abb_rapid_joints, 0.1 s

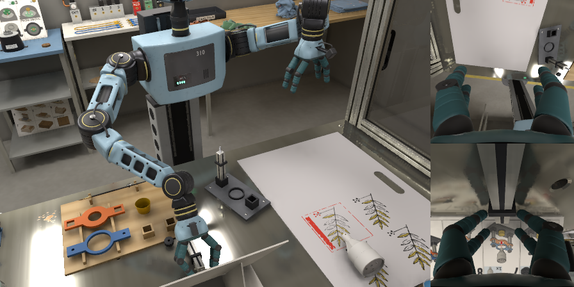R joints 72 40 -87 71 -133 48 144, 697 -277 29, 64 -8 -76, 12 99 0, 47, tips 19 -31 131, 19 31 131, -19 31 131, -19 -30 131. L joints 110 42 -79 86 -76 115 -42, 481 215 337, 0 0 -100, 0 -100 0, 112, tips 19 66 131, 19 -66 131, -19 -66 131, -19 66 131. Torso joints 652. Base. Camera 1202 -488 794, -73 38 -57, 49 87 -4
T_ROB_R: MoveAbsJ [72.0,40.4,-87.2,71.4,-133.0,48.4,144.3], vmax, fine, tool0;
T_ROB_R: g_MoveTo 46.7;
T_ROB_R: Set_thumb [18.6,-31.4,131.1];
T_ROB_R: Set_index [18.6,31.5,131.2];
T_ROB_R: Set_middle [-18.6,30.5,131.2];
T_ROB_R: Set_ring [-18.6,-30.4,130.6];
T_ROB_L: MoveAbsJ [110.5,42.1,-79.0,85.5,-75.5,115.3,-41.8], vmax, fine, tool0;
T_ROB_L: g_MoveTo 111.7;
T_ROB_L: Set_thumb [18.6,66.1,131.0];
T_ROB_L: Set_index [18.6,-66.1,131.0];
T_ROB_L: Set_middle [-18.6,-66.1,131.0];
T_ROB_L: Set_ring [-18.6,66.1,131.0];
Set_torso [651.5];
Set_base [0.0,0.0,0.0];

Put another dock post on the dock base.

T_ROB_R: g_MoveTo 33.8;
T_ROB_R: Set_thumb [18.6,-22.5,131.1];
T_ROB_R: Set_index [18.6,22.5,131.2];
T_ROB_R: Set_middle [-18.6,21.5,131.2];
T_ROB_R: Set_ring [-18.6,-22.4,131.6];
Set_base [0.1,0.0,0.0];
